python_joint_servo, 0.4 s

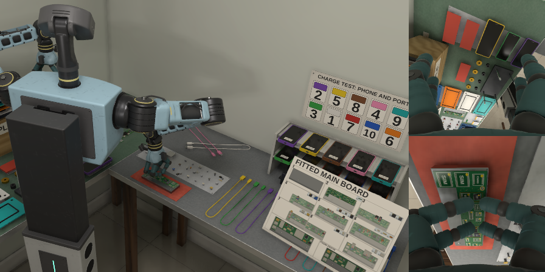R joints 79 46 -121 115 -116 67 -81, 335 -199 867, -5 -13 -99, 94 -34 0, 5, tips 19 -11 109, 19 10 109, -19 10 109, -19 -10 109. L joints 116 73 -102 113 102 -98 130, 418 320 1177, 0 0 -100, 0 -100 0, 112, tips 19 66 131, 19 -66 131, -19 -66 131, -19 66 131. Torso joints 821. Base. Camera -1015 -670 1982, 83 18 -53, 25 -96 7
right.servo_j([1.371, 0.802, -2.118, 2.011, -2.024, 1.171, -1.417])
right.gripper.move(0.005)
right.move_thumb(0.019, -0.011, 0.109)
right.move_index(0.019, 0.010, 0.109)
right.move_middle(-0.019, 0.010, 0.109)
right.move_ring(-0.019, -0.010, 0.109)
left.servo_j([2.018, 1.280, -1.788, 1.975, 1.772, -1.715, 2.267])
left.gripper.move(0.112)
left.move_thumb(0.019, 0.066, 0.131)
left.move_index(0.019, -0.066, 0.131)
left.move_middle(-0.019, -0.066, 0.131)
left.move_ring(-0.019, 0.066, 0.131)
torso.move(0.821)
base.move(0.000, 0.000, 0.000)

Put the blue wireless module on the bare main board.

right.servo_j([1.423, 0.897, -2.094, 1.974, -1.946, 1.148, -1.549])
right.gripper.move(0.007)
right.move_thumb(0.019, -0.012, 0.109)
right.move_index(0.019, 0.012, 0.109)
right.move_middle(-0.019, 0.011, 0.109)
right.move_ring(-0.019, -0.011, 0.109)
